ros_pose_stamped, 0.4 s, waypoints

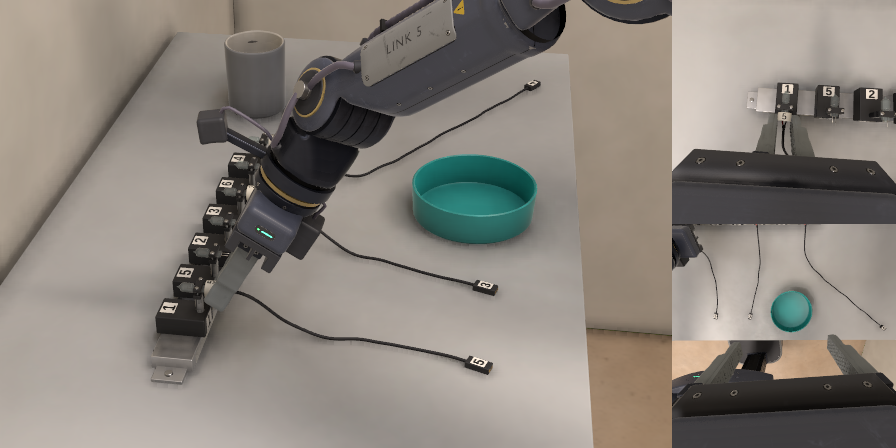R 416 -304 323, 0 0 -100, 0 -100 0, 110. L 635 -75 62, 51 4 -86, -8 -99 -9, 16. Camera 471 774 671, 6 -85 -53, -100 -7 0
right_pose: {position: {x: 0.4156, y: -0.3036, z: 0.3231}, orientation: {x: -1.000, y: 0.000, z: 0.001, w: 0.001}}
right_gripper: {position: 0.1100}
left_pose: {position: {x: 0.6348, y: -0.0755, z: 0.0617}, orientation: {x: -0.963, y: 0.051, z: -0.261, w: 0.034}}
left_gripper: {position: 0.0158}

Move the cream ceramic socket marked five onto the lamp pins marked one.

right_pose: {position: {x: 0.4152, y: -0.3036, z: 0.3233}, orientation: {x: -1.000, y: 0.000, z: 0.001, w: 0.000}}
left_pose: {position: {x: 0.6338, y: -0.0759, z: 0.0607}, orientation: {x: -0.963, y: 0.052, z: -0.261, w: 0.034}}
left_gripper: {position: 0.0338}
